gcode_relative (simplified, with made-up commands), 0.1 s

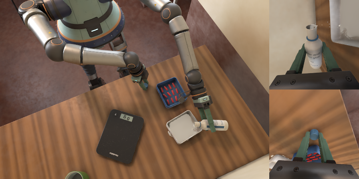R 488 129 19, 17 20 -97, -76 65 0, 24. L 808 285 85, 93 -10 -34, -35 -2 -94, 41. Camera 860 -26 937, -38 10 -92, 39 92 -6

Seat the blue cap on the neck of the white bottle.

T1 G91 G1 X0.0 Y0.0 Z0.0 A0.0 B0.0 C0.0 S0.7
T2 G91 G1 X-1.4 Y0.0 Z1.0 A-3.9 B0.5 C1.6 S35.1
